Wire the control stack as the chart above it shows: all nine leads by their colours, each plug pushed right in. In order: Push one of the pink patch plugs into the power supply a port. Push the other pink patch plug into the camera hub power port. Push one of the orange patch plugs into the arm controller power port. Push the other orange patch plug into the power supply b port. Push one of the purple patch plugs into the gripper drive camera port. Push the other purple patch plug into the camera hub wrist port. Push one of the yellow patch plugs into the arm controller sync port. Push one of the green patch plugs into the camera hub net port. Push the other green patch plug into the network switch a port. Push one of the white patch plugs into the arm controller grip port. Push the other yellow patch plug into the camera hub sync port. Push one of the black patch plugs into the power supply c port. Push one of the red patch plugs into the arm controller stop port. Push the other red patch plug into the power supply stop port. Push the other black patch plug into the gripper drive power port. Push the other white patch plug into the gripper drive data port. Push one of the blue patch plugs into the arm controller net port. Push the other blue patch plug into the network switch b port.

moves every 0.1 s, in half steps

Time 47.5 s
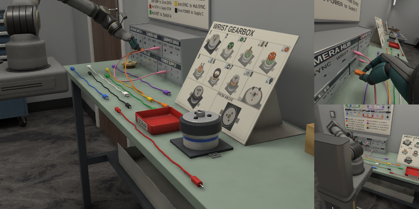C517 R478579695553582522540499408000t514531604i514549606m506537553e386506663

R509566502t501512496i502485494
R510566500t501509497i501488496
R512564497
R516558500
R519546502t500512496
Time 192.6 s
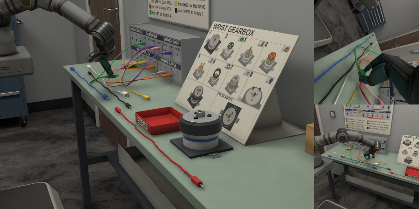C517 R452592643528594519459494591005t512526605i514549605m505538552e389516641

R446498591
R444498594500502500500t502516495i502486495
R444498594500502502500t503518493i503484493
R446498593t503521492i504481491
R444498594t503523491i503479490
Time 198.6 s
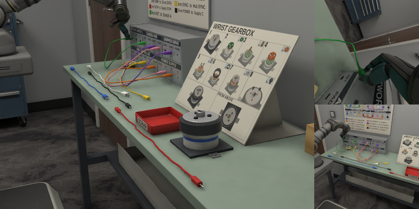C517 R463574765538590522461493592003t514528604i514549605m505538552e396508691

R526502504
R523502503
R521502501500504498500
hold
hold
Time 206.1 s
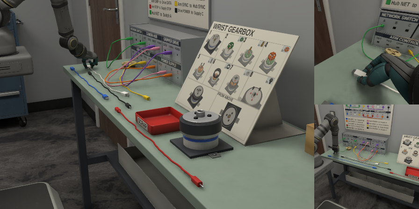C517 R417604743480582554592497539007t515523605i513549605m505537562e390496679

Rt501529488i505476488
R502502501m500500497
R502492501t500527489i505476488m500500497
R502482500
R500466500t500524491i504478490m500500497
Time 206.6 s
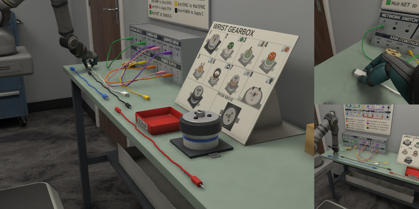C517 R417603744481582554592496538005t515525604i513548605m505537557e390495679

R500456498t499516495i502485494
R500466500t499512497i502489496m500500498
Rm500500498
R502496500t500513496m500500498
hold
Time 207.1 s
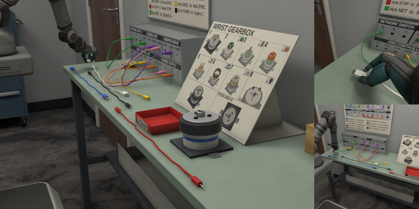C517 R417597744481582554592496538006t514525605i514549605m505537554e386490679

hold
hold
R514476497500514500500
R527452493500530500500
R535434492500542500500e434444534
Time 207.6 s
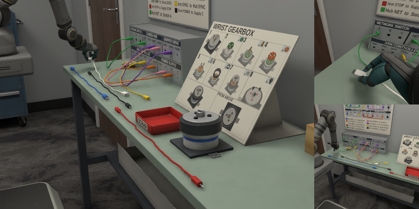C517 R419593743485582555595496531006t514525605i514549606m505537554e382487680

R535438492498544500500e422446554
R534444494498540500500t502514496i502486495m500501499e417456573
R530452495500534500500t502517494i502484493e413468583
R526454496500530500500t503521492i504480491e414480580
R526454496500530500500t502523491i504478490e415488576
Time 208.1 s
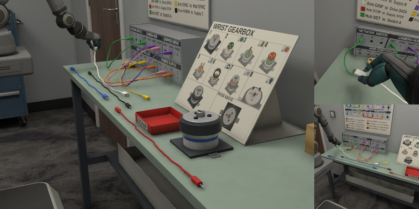C517 R427581742501582557600497502006t515525604i513549605m506538553e364478695

R528452495500530500500t502525489i505476488e417496567
R532450494500532500500t502526489i505475487e422502560
R536454485500536498500e429510554
R541460476500542498500e441516553
R545476465500546498500e454526558
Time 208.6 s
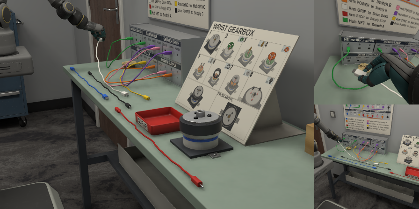C517 R434571739516582555597498475005t515526604i513549605m506538553e348478708

R546492458500546498500e468536563
R541512464500546498500e476552574
R535528475500544500500e484564580
R530540489498544500500
R528548497498546500500t502523491i504477489
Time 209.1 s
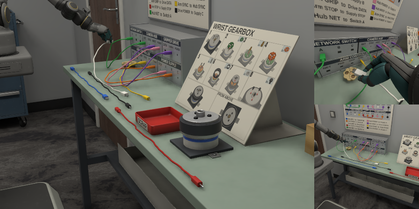C517 R443574732534582546582498443005t515526604i513549605m506538553e343489723

R525552502500546500500t502524490i505476488
R524554505500544500500t502526489i505475487
R524554505500544500500
R526552504500544500500t502523491i505478489e537550524
R532544505500544500500t502524490i505476488e550540513
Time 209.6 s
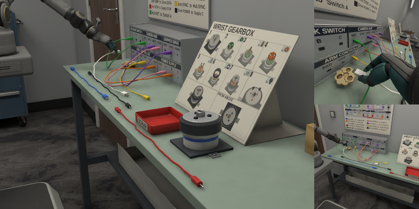C517 R449586733548582531556498417005t515526604i513549605m506538553e347504734

R540534503500540500500t502526489i505475487e562532502
R554530501500530500500t500519493i503481492e573534495
R564528499500516500500t500516494i503484493e577528486
R564522501502506500500t500513496i501487495e571522481
R556514503t502516495i500483493e561518479
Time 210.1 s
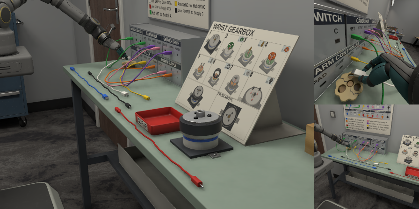C517 R462594733554582520538498407006t514525604i515549606m506538553e363511732

R543506508t503519494i502481492e545514483
R530504507500500500500t503522492i501479490e532510486
R520510507t503515495i498485494e525514492
R515516505t502512496i502489496e519514493
R509514502t501512496
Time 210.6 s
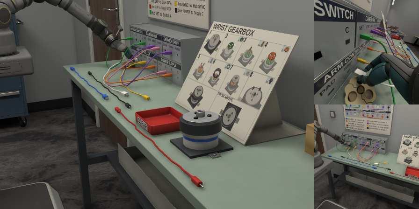C517 R469596735554582520537498407006t517525604i513549605m506538553e371514729

hold
Rt499512497
hold
hold
R503500505500500502500
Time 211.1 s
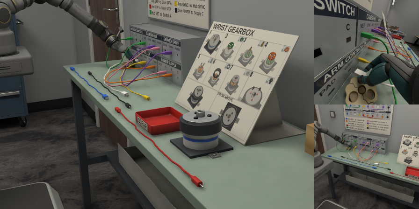C517 R469597735554582520538498407006t516525605i513549605m506538553e372515729

R507498511
R509498512499500502500e520504489
R513498509
R512500507
R512500505
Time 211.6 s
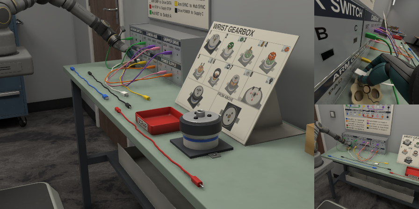C517 R471597737553583519537498407006t515525605i513549605m506538553e375516727

R509500504
Rt501515495i503485494
Rt502517494i503482493
R505500503t503520493i504479491
Rt503522491i505477489
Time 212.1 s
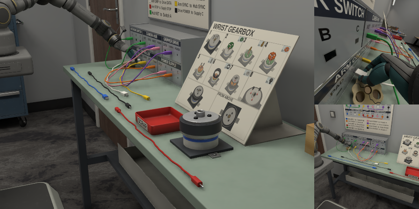C517 R472597738553583519537498407005t515526604i513550606m506538553e375516727

Rt503525489i505474486
Re508496492
R507500504i505474487
hold
hold
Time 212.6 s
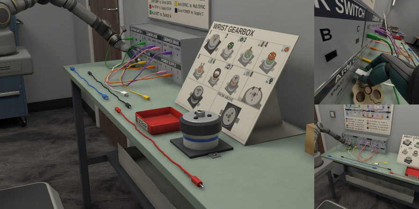C517 R472597738552583519537498407005t514527604i513550605m506538553e377516726

hold
R502500501
R498500499
R493500496
R490500494
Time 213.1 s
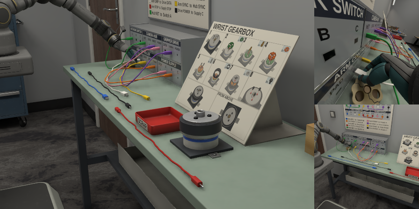C517 R471597737553583519538498407005t516527604i513550605m506538553e376515726

Rt502521492i505476489
Rt501513496i503483494
Rt500510497i502487495
hold
hold
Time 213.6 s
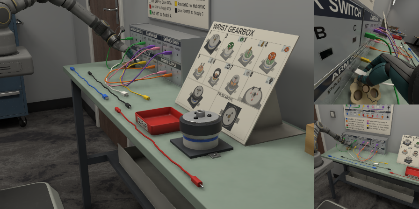C517 R470597737553583519538498407006t516525604i513549605m506538553e375514726

hold
hold
R503500497499500504500
R508500498498500509500
R512500499498500509500
R513500501
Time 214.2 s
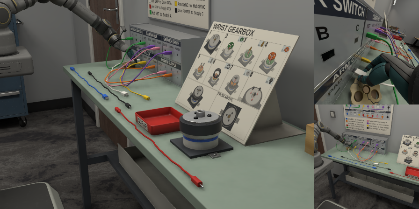C517 R471597737549585519538498407006t516525604i513549605m506538553e377515725

R509500502
Rt500515495i502485494
Rt501518494i503483493
R504500501t502520493i504480492
Rt503522492i505478490
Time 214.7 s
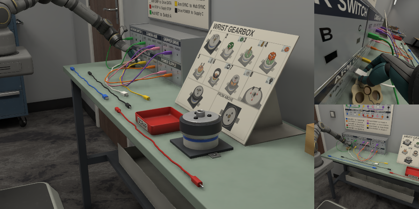C517 R472597737549585518538498407006t514525604i513549605m506538553e378515724

Rt503526489i505475487
R505500503
R507500502i505475487
hold
hold
R505500503
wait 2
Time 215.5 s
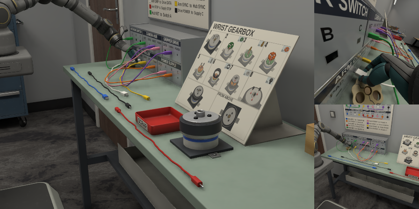C517 R472597737549585518538498407005t514526604i513549605m506538553e378516724

R500500500
R495500497
R491498496
R490498494t503522491i505477489
R493498496t502515495i503485494
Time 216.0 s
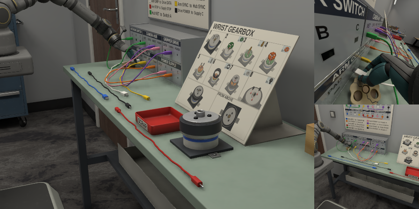C517 R470597737549585519538498407005t516526604i513549605m506538553e377514725

Rt501511497i502488496
hold
hold
Rt500512496
hold
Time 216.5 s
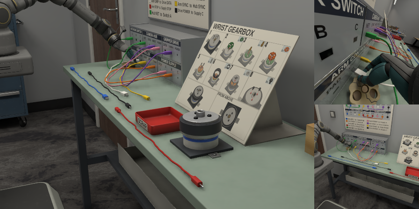C517 R470597737549585518538498407006t516525604i513549606m506538553e377514725

hold
R506500499
R510502500
R513502503
R511502504
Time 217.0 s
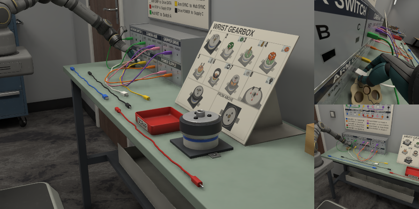C517 R472597737549585518538498407006t515525604i513549606m506538553e378515724

R509500504t500513496i502486494
Rt501516495i503483493
Rt502519494i504481492
Rt502521492i504479490
Rt503523491i505477489
Rt503526490i505474487
R502500500
R498500499
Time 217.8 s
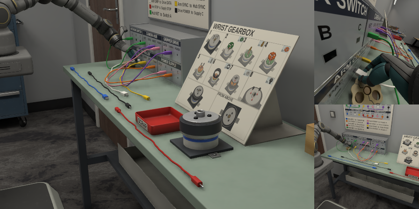C517 R472597737549585518538498407005t515526604i513549605m506538553e378515724

R493500496
R490500494
R492500494t501522491i504477488
Rt500514495i502484493
Rt500511497i502487495
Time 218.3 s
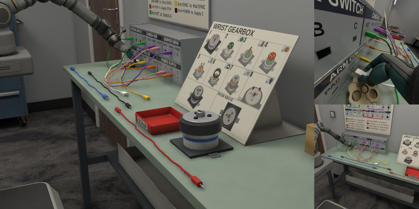C517 R470597736549585519538498407006t515526604i513549605m506538553e377514724

hold
hold
hold
hold
R502498501495500495500
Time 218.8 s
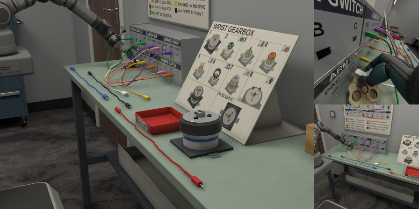C517 R470597736549585518538498407007t515525605i514549605m506538553e377514724

R506496507490500492500
R508496508490500492500
R508498506
R509498504
R509500504t502514496i502487495
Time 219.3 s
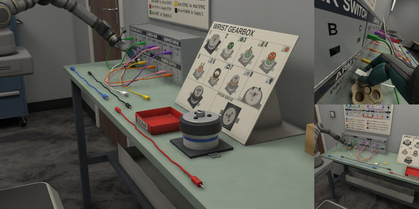C517 R472597737552584514537492408007t514525605i514549605m506538553e377517726

R509500504t502517495i502484494
Rt503519493i503481492
Rt504522492i504479491
R505500503t505523491i505476489
Rt505525489i506474486
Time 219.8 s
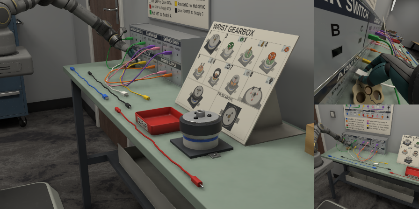C517 R472597738552584514537492408005t514526604i513549605m506538553e377518726

hold
R507500504i505474487
Ri505475487
hold
hold
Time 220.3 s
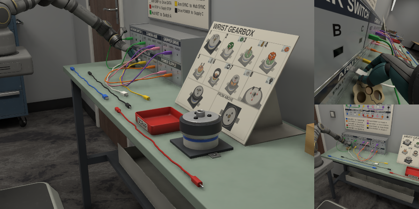C517 R472597738552584514537492408005t515526604i513549605m506538553e378518726

R507500502502496500500t504527488i506472485
R506498501502494500500t504529487i506471484
R511498504t505529486i507470483
R516500508
R522502513
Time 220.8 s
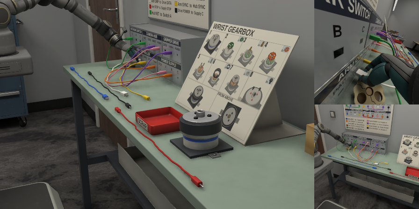C517 R473597738552584515539492408005t514526604i513549605m506538553e378518725

R522500515
R517502512
Rt503529486
hold
R513502509
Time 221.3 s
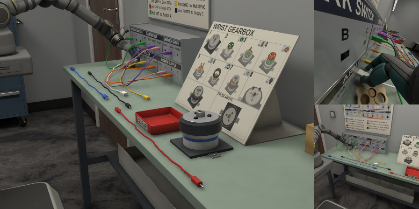C517 R474597739552584515539492408004t511528603i513551606m506538553e379519725

hold
hold
R502502500
R494502493
R492502492
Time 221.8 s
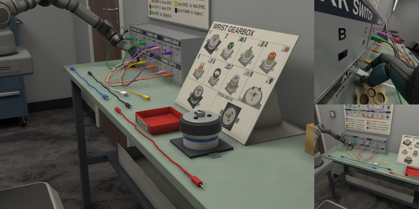C517 R474597738552584516540492408004t512528604i513550606m506538553e379518725

hold
Rt503526488i506472485
Rt503529486i507469483
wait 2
R499490496t501515495i503483494
R501482498t500500499i500500501
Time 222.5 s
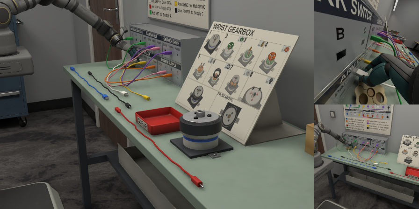C517 R474596738552584516540492409005t512527604i513551606m506538553e378517725

R501482498t500499500i500501500
Rt501499500i500501499
R499492496t501499500i500501499
R497494497t500498500i499503500
R486488493t500494500i500507500m500499504
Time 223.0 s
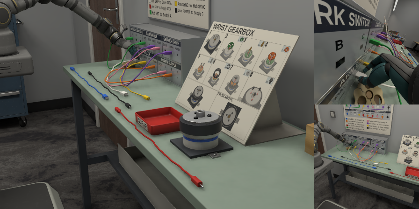C517 R473594738552584516540492409009t513524604i513554606m506538553e378515725

R473480490t500496501m500499503
R453462483499496502500i500504500m500499506
R441450475497492505500i500501500m500500505
R444452474494482510500m500500505
R460462479491472514500m500499503
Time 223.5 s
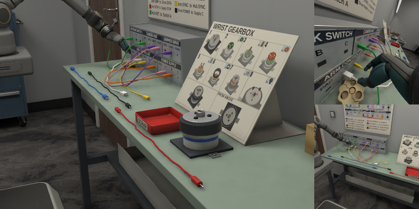C517 R463585734548586518547492412015t513520605i513558606m506537560e370502723

R474472486490466519500m500500502
R481476490488464519500e490454465
R487478491488462519500e494460466
R490480492486462518500
R492482492485462516500
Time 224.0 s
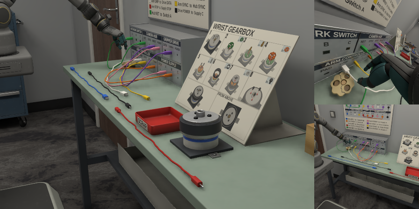C517 R458580732529594520572493431015t513520605i513558606m506537562e367491716

R492484494485462516500
R492484494483464514500
R493484496483464514500
R491484496482464512500
R493484496482462510500
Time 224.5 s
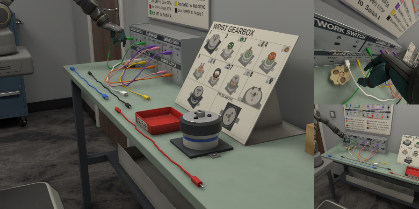C517 R455577731513598513589494455015t513520605i513558606m506537562e368486708

R491484496481462509500
R491484496481462509500
R491484496479464507500
R491486496479464507500
R491486498479462505500
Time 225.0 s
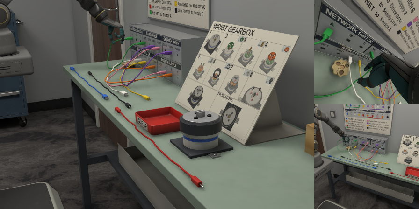C517 R453573730506600499599494485015t513520605i513558606m506537562e368482702

R491486498481462505500
R491484496480462501500
R489486496480464501500
R489486496477464499500
R489486496479464499500
